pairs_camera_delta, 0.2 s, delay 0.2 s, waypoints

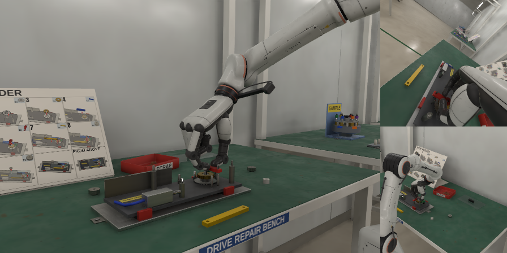R 48 110 768, 2 100 8, -80 6 -59, 0, tips 24 51 155, 26 80 156, 9 64 89, -14 61 79, -31 59 72. Camera 259, 0 -99 -12

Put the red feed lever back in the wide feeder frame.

position x=+0 y=+12 z=+1 rotation rx=-0.1 ry=+0.0 rz=-0.1 grip=+1 thumb thumb_x=+2 thumb_y=+12 thumb_z=-6 index index_x=+2 index_y=-11 index_z=-6 middle middle_x=+0 middle_y=+0 middle_z=+0 ring ring_x=+0 ring_y=+0 ring_z=+0 little little_x=+1 little_y=-1 little_z=+1
